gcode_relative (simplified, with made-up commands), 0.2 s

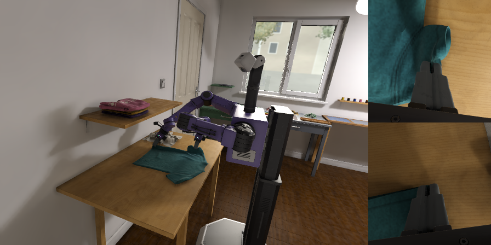R 663 -121 38, 50 -1 -87, -1 -100 0, 4. L 364 -176 55, 21 -15 -97, -1 -99 15, 3. Base. Camera 90 1126 638, 27 -92 -29, -95 -30 7

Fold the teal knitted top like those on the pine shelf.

T1 G91 G1 X0.3 Y9.0 Z7.4 A0.0 B0.0 C0.0 S1.2
T2 G91 G1 X0.1 Y34.8 Z20.2 A-6.2 B-0.1 C0.0 S0.1
